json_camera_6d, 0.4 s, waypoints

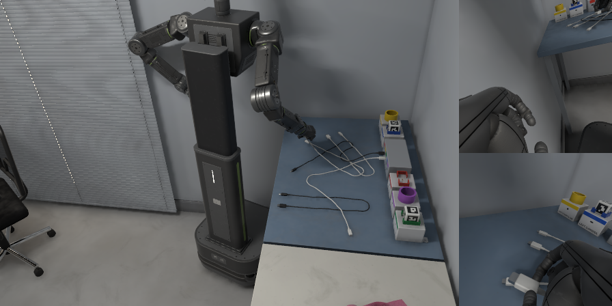R 360 -75 1936, -5 50 87, 95 -24 19, 5, tips 16 26 90, 16 50 92, 6 38 52, -9 37 47, -19 35 43. L -117 -220 2187, 20 94 28, -94 26 -22, 13, tips 14 -21 90, 15 -58 91, 6 -37 62, -8 -33 55, -18 -33 50. Base. Camera 1152, -9 -81 -58
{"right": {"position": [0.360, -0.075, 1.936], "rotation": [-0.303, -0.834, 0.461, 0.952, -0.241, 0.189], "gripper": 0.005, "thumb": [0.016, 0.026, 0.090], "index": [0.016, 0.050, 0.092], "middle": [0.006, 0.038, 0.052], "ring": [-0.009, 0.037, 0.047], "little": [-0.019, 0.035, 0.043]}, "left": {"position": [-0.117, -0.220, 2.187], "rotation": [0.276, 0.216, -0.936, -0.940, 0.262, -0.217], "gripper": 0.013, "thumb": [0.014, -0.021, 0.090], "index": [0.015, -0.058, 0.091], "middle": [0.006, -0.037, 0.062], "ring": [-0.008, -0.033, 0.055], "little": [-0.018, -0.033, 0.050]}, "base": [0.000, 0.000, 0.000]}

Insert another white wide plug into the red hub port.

{"right": {"position": [0.400, -0.096, 1.941], "rotation": [-0.006, -0.879, 0.477, 0.995, -0.052, -0.082], "gripper": 0.000, "thumb": [0.017, 0.033, 0.087], "index": [0.017, 0.043, 0.088], "middle": [0.006, 0.038, 0.052], "ring": [-0.009, 0.037, 0.046], "little": [-0.018, 0.035, 0.043]}, "left": {"position": [-0.117, -0.220, 2.187], "rotation": [0.277, 0.216, -0.936, -0.940, 0.262, -0.217], "gripper": 0.013, "thumb": [0.014, -0.022, 0.090], "index": [0.015, -0.057, 0.091], "middle": [0.006, -0.037, 0.061], "ring": [-0.008, -0.033, 0.055], "little": [-0.017, -0.033, 0.049]}, "base": [0.000, 0.000, 0.000]}
